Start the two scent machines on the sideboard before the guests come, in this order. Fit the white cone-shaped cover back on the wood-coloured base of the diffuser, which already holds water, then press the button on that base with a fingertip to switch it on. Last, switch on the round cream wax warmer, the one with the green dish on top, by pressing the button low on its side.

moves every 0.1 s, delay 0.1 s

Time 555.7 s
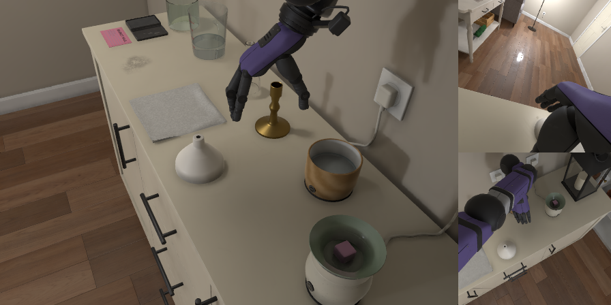C543 R517604392515598488402514489093t515490622i521603619m504605623r487605619l472601598e475522418

hold
Rm500499500
Ri498500500m500485501r500493502l500498501
Ri496500500m500461494r500464501l501481507
Ri495500500m501442477r501441485l504457503
Rm502447465r503437465l509439482
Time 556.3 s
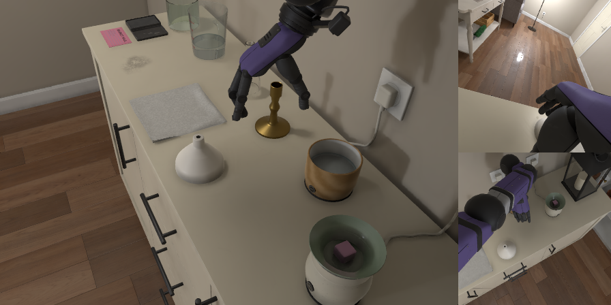C543 R517604392515598488402514489087t515490622i519603619m504580622r487585623l472592603e475522418

Rm502468470r505459461l509450468
Ri499500500r503483470
Rm501497493r501497490l503492483
Rt500501500m500499497r500499493l502498494
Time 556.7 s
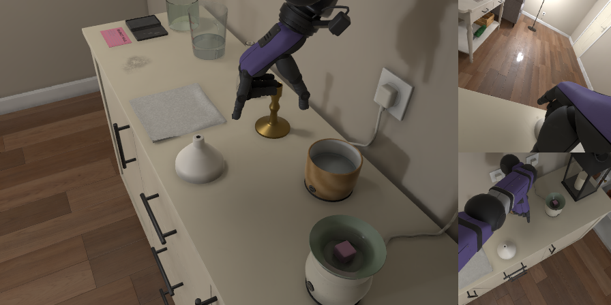C543 R517604392515598488402514489065t515490622i516603619m506537589r491532582l481534575e475522418

R500501500500504499500t500509500i499492502l501499497
R500504501501510497500t500512500i499489503
R500507501501517495500t500511500
R500509502502523493500t500511500i500492502
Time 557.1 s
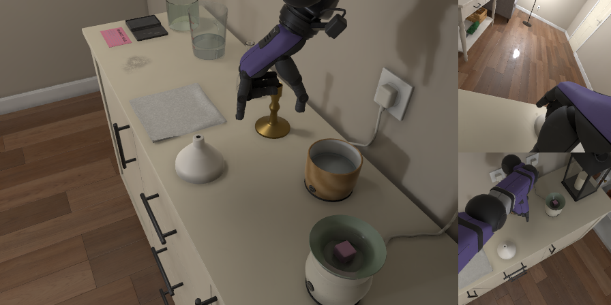C543 R517605392516598487401516498052t515499622i515595621m506536587r491532579l481532571e475522417

R500512502502529492500t500512500i500490502
R500514502503535491500t500505500i500495501l501500500
R500516504503539491500t501520498i501479501m500499497r500499496l501499497
R501516503502541491500t500499500i500496500m501500500r500500499l501500500
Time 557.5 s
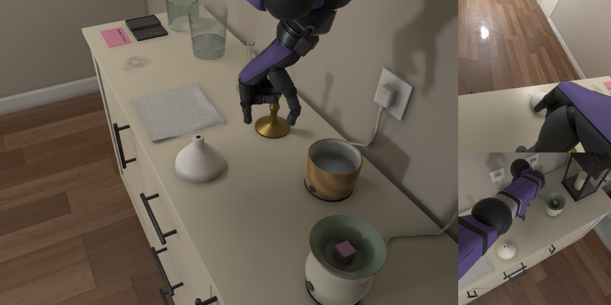C543 R517609393520596482409525534037t515510622i515586623m506536587r491532578l481532571e473523414

R501516504502542492500t500498500m500500501
R500516504501542493500t499493500r500500501
R500514504501541494500t500501500i500497500
R499515505501540496500t500502500i500501500
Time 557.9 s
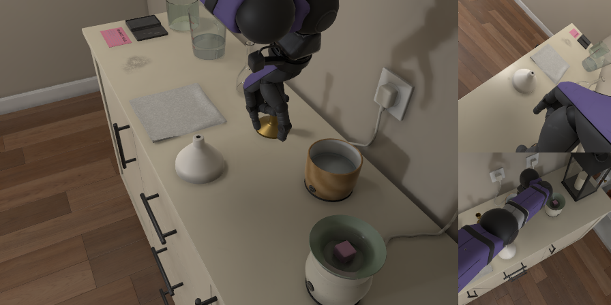C543 R518616394516594471453533582033t515511622i515582623m506536587r491532578l482532570e467527410

R499513504500540496500t500501500
R499512505500540496500
R496510506501539496500
R495509506502538496500
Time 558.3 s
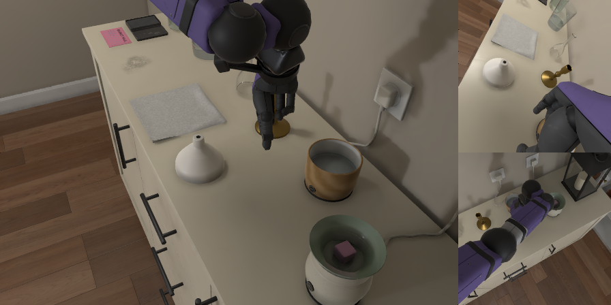C543 R517621396504594466500534594031t515513622i515582623m506536587r491531578l482532570e459538412

R493507507502537495500
R491506507503537494500
R489503508504537492500
R487502508505537492500
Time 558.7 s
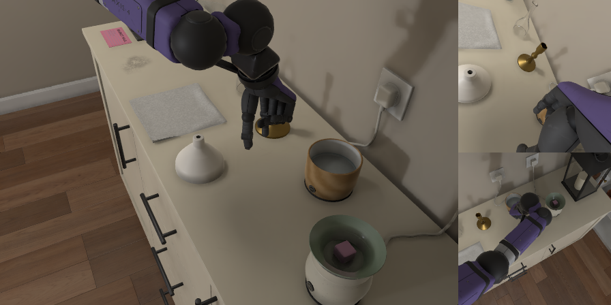C543 R514624398492595470550529581032t515513622i515582623m506536587r491531578l482532570e446552419

R485501509505536492500
R485500508506535491500
R483500510507534491500
R482500509508534491500
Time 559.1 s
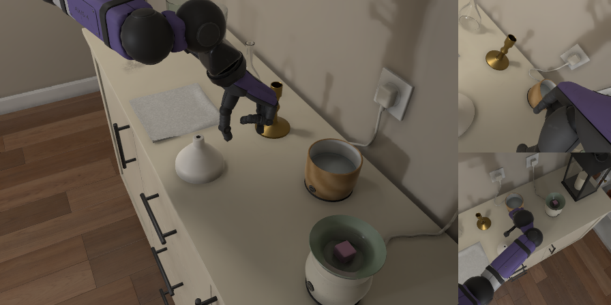C543 R508624403492598484590514541032t515513622i515582623m506536587r491531578l482532570e429564432

R482500510509534490500
R481500510509534490500
R480501511509533490500
R480502511509533491500
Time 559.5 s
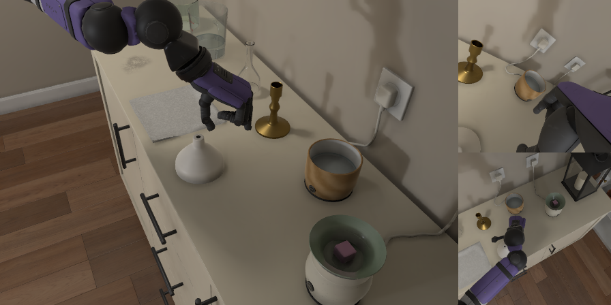C543 R500624407501600499600499495032t515512622i515582623m506536587r491531578l482532570e412571449

R479503512510533491500
R480504512510532490500
R479507511510532490500
R478508511510532491500
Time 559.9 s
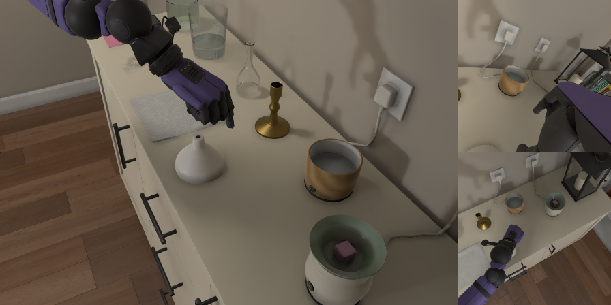C543 R493625413517598510586491450032t515512622i515582623m506536587r491531578l482532570e396571466

R478509512510531491500
R478509513510530491500
R478510512510528491500
R479509511509526491500
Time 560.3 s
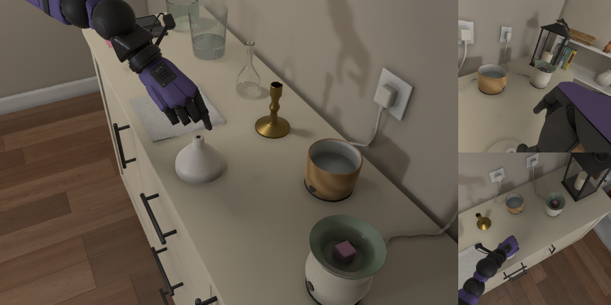C543 R484628418535593514555492417032t515512622i515582623m506536587r491531578l482532570e380567472

R481509510508523491500
R483508509507520492500
R487507507506516494500
R490505505505512495500
